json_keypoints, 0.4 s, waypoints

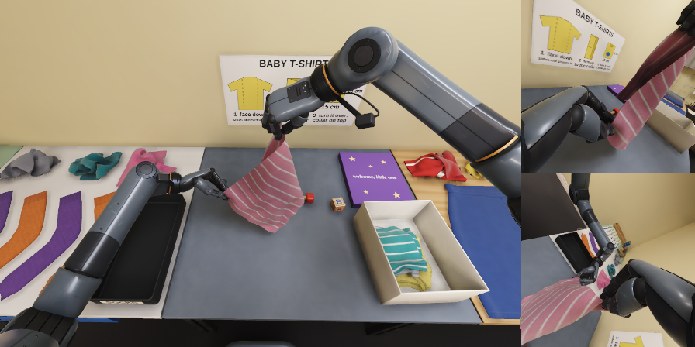R 528 -41 431, 36 10 -93, -13 99 6, 0, tips 13 40 123, 24 49 124, 6 53 126, -13 48 121. L 526 104 202, -37 -79 -50, -90 44 -3, 0, tips 14 -41 123, 24 -49 124, 6 -49 125, -13 -48 121. Base. Head 0 49. Camera 128 0 748, 66 0 -75, 0 -100 0
{"right": {"points": [484.1, -53.7, 542.0, 529.0, -51.3, 430.3, 526.4, -31.5, 431.5], "thumb": [13.3, 40.0, 123.3], "index": [23.6, 48.5, 124.3], "middle": [5.6, 52.5, 126.5], "ring": [-12.6, 47.7, 121.3]}, "left": {"points": [570.1, 198.8, 260.9, 517.3, 108.6, 201.2, 535.3, 99.9, 201.8], "thumb": [14.2, -40.7, 123.5], "index": [23.6, -48.8, 124.3], "middle": [5.6, -48.8, 124.8], "ring": [-12.6, -47.7, 121.2]}, "base": [0.0, 0.0, 0.000], "head": [0.002, 0.850]}

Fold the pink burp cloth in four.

{"right": {"points": [486.5, -50.6, 532.7, 522.6, -56.9, 418.0, 524.2, -36.5, 419.2], "thumb": [21.4, 74.2, 106.0], "index": [21.8, 28.3, 114.1], "middle": [5.6, 38.7, 119.1], "ring": [-13.0, 47.6, 121.3]}, "left": {"points": [559.3, 218.5, 278.5, 514.1, 129.9, 210.6, 532.4, 122.1, 211.5], "thumb": [21.3, -73.8, 106.6], "index": [21.8, -29.4, 114.2], "middle": [5.6, -38.1, 118.9], "ring": [-13.1, -47.9, 120.9]}, "base": [-0.1, 0.0, 0.000], "head": [0.000, 0.850]}
